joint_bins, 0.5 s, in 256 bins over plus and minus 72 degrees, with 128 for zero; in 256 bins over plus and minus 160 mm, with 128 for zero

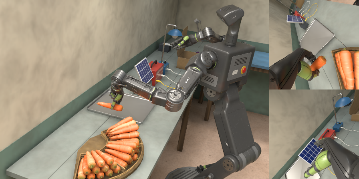R joints 82 33 -62 138 -133 91 -30, 416 10 388, 30 82 -49, 86 -45 -24, 96, tips 15 -12 123, 21 106 124, 4 106 125, -13 107 122, -28 104 102. L joints -40 59 57 90 94 -84 -88, 279 602 144, 16 27 -95, -53 83 14, 26, tips 14 -26 124, 24 -67 126, 6 -66 125, -10 -42 56, -22 -42 51. Torso joints 462. Base. Camera -881 1528 915, 67 -62 -41, -64 -76 9

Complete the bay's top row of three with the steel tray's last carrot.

128 128 128 128 128 128 128 255 128 128 128 128 128 128 128 128 128 128 128 128 128 128 128 110 118 154 120 125 106 112 29 128 128 128 128 128 128 128 128 128 128 128 128 128 128 128 129 128 128 128
